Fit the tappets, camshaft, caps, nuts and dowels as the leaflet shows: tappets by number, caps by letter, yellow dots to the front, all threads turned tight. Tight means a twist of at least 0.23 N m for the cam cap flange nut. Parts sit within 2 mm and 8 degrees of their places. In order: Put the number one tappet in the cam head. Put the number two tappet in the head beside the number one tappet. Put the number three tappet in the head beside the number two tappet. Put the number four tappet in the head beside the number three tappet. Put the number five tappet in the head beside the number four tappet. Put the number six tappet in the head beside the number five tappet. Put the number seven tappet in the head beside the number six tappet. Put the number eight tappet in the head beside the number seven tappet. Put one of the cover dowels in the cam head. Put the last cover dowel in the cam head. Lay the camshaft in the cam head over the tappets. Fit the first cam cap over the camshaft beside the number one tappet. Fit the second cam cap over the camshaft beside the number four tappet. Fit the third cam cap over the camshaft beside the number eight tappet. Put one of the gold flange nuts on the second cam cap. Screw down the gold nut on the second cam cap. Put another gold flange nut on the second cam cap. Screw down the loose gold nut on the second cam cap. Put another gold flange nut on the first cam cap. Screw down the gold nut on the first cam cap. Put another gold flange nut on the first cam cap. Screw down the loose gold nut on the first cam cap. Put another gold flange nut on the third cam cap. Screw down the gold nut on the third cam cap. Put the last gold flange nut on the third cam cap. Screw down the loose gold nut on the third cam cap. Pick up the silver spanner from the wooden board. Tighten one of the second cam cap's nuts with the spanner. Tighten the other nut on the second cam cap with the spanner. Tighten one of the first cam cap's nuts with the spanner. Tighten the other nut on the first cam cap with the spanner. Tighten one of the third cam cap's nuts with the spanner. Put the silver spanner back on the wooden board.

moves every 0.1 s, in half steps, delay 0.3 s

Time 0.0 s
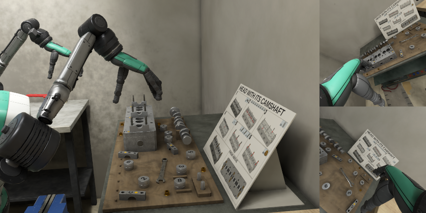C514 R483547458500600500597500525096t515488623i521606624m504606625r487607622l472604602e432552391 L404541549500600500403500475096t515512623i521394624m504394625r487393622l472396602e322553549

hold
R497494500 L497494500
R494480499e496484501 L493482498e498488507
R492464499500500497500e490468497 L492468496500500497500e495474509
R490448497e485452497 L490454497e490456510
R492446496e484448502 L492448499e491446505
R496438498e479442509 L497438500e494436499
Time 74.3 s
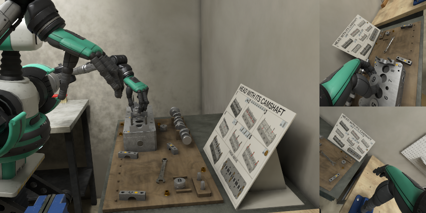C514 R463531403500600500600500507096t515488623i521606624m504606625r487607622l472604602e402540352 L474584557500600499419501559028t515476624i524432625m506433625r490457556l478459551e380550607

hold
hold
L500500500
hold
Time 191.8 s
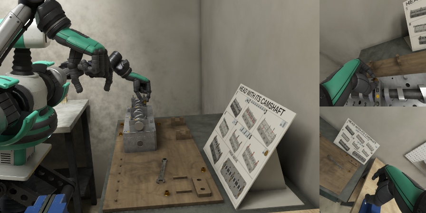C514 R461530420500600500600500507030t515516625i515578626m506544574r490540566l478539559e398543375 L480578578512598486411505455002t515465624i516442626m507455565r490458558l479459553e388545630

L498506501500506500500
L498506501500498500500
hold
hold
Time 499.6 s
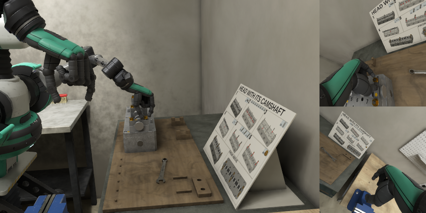C514 R456530396500600500600500507030t515516625i515578626m506544574r490540566l478539559e392543351 L483581529503600501424503435007t516470624i516438625m506458571r490459562l478460558e422527584

Lm500499502r500500502e508478471
L500498503l500501501
L500498503500500500500r500501501
Lt499497500i500503500
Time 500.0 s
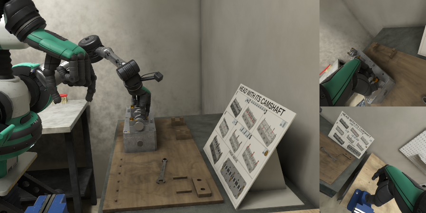C514 R456530396500600500600500507030t515516625i515578626m506544574r490540566l478539559e392543351 L483581529501600505479505402007t516470624i516437625m507457573r490459564l479460559e429518570

L500500500t499496500i500504500e498492497
L500502500t499496500i500504500e496488495
L500502500t500496500i500499500e497486492
L500502500500514500500t501498499i501503499e490488503
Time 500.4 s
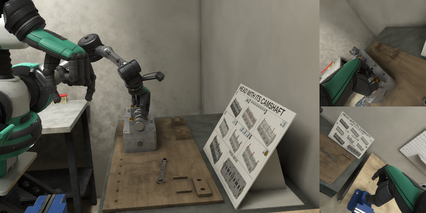C514 R456530397500600500600500507030t515516625i515578626m506544574r490540566l478539559e392543351 L483581530501600505479505402004t515468624i516439625m507457574r490460566l478461560e428517569

L501500502500558500500t501494498i501508497m500500498r500500499l501499498
L500502503498602501500t502491497i502512496m500500497r500500497
L500500503497622500500t501490497m500500497l501500497
L498500501499626498500t501489497i502511497m500500497r500500497l501500497
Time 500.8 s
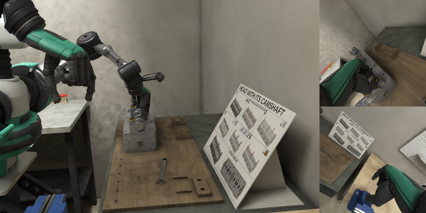C514 R456530396500600500600500507030t515516625i515578626m506544574r490540566l478539559e392543351 L483582529501600505472505404003t515466624i516440625m507457574r490460566l478461560e426515571

L498498501499628498500m500500497r500500497e408554594
L500500500499624498500m500500497r500500497l500500498
L501500502499614498500m500500497r500500497l500500498
L501500502499604498500
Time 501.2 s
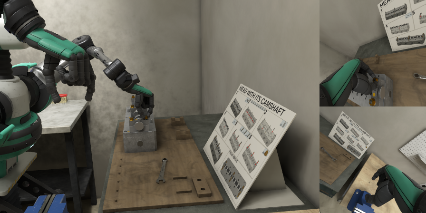C514 R456530397500600500600500507030t515516625i515578626m506544574r490540566l478539559e392543351 L483582529504600502410504457001t516465624i516442625m507456570r490460562l479461556e410522591

L501500502497598500500t500489496m500500497r500499497l500499498e467534523
L501500502497594500500
L503500500497590500500m500500497l500499498
L503500500498594501500e532542498
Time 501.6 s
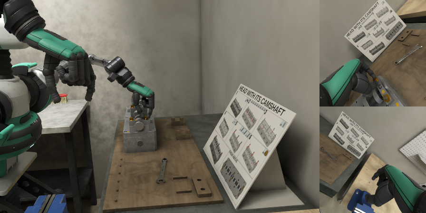C514 R456530397500600500600500507030t515516625i515578626m506544574r490540566l478539559e392543351 L483582529504600499406505534001t516465624i516442625m507456567r490460559l479460554e399532600

Re506502501 L502500499498602501500m500499498r500499499l500499499e553550487
L502502499497610502500
L502500499497618502500
L502500499497624502500r499498499
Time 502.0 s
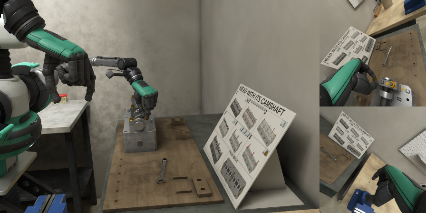C514 R455530396500600500600500507030t515516625i515578626m506544574r490540566l478539559e392543351 L483582530503600497446504584001t516465624i516442625m507456564r490459557l478459552e404539600

L500500497498628501500e601500421
L500500497500606503500
L500498497500560503500
hold
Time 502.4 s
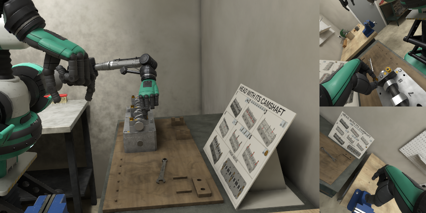C514 R456530397500600500600500507030t515516625i515578626m506544574r490540566l478539559e392543351 L483582530500600495524505597001t516465624i516442625m507455563r490457556l478458551e421542589

hold
hold
L499498498501450502500t499494498i501506498
L499496498501402502500t500499500i500501500
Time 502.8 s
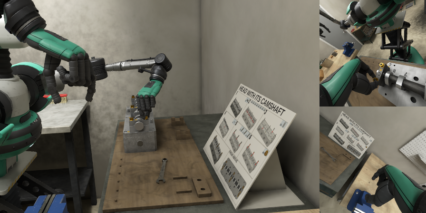C514 R456530397500600500600500507030t515516625i515578626m506544574r490540566l478539559e392542351 L483582530498600495558505581001t516465624i516442625m507455563r490457556l478458551e427541583

L498494501500376500500t500501500i500499500e402496579
L498496501499374498500i500498500
L498498501499380498500t501501500i500498500
L499498498499388498500
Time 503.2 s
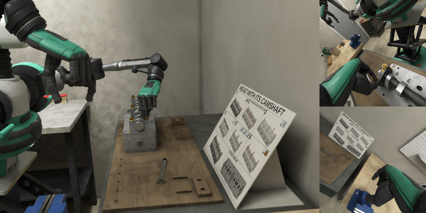C514 R456530397500600500600500507030t515516625i515578626m506544574r490540566l478539559e392543351 L483582529499600496508504600004t515467624i516441626m507455563r490457556l478458551e416541593

L499498498499396498500e447490523
L499498498499400498500i499498500m500500502r500501502l500501501
L500498500500402500500m500501503r500502502l500501502
L500500500500400500500r500501502e509478493
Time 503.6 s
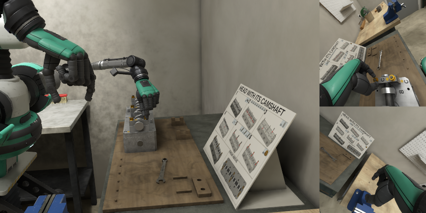C514 R456530396500600500600500507030t515516625i515578626m506544574r490540566l478539559e392543351 L483581529503600496435505576006t516468624i516439626m507455563r490457556l478458551e401540601

L503500500502398499500m500500502r500501503l501501502
L503500500503392500500t499501500m500499504r500501504l501502503
L501500502503382500500m500500504r500500504l501502503e581454447
L500498500503374500500m499500504r500500504l501501503
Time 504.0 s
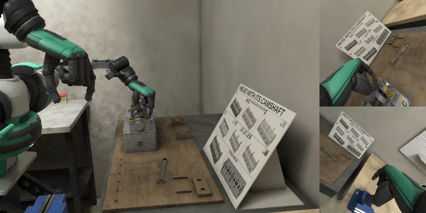C514 R456530397500600500600500507030t515516625i515578626m506544574r490540566l478539559e392543351 L483581529504600497403505525007t516468624i516437626m507456566r490459558l478459553e401536600

L500498500506372501500e603452407
L502498499504372502500m500500502r500500502l500500502e594454399
L502500499504372502500m500500502r500500502e574434387
L500498500504398502500m500500502l500500501e547434400
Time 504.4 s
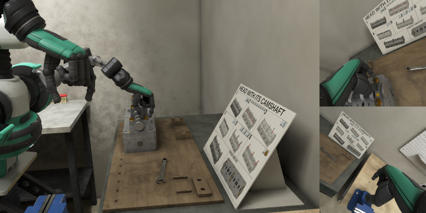C514 R456530397500600500600500507030t515516625i515578626m506544574r490540566l478539559e392543351 L483581529504600500415504447007t515469624i516437626m506456570r490459563l479462557e419528587

L498494501504444502500m500500502l500499501
Lm500500502
hold
hold
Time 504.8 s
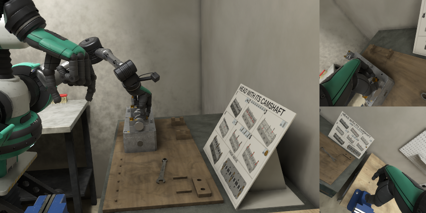C514 R456530396500600500600500507030t515516625i515578626m506544574r490540566l478539559e392543351 L483582529502600504476504403007t515469624i516437626m506456573r490459565l478462559e428518570

hold
hold
L498500501
hold
